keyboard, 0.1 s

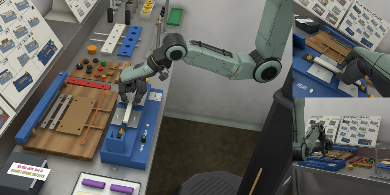R -23 759 871, -5 99 -9, -97 -3 22, 2, tips 20 41 148, 21 70 150, 8 54 76, -14 52 67. Base. Camera 855, 3 65 76, 100 -4 0

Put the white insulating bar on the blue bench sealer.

> a1 f4 x2
